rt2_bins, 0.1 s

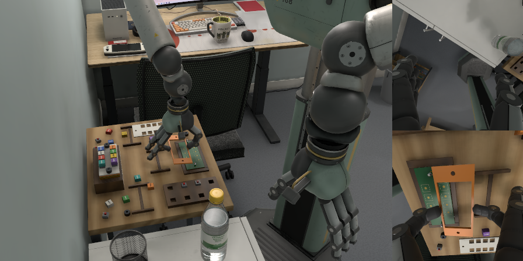R 366 -207 861, 0 -2 -100, 88 -47 1, 48, tips 0 -35 132, 23 91 139, 0 31 132, -23 91 139. L 484 309 1095, 0 0 -100, 0 -100 0, 126, tips 0 76 145, 23 -74 147, 0 -74 147, -23 -74 147. Camera 935 525 1629, -53 -60 -60, -76 65 1

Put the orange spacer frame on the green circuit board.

0 127 128 128 129 130 129 186 128 128 128 128 128 128 128 128 128 128 128 128 128 128 128 128 128 128 0 128 128 128 128 128 128 128 128 128 128 128 128
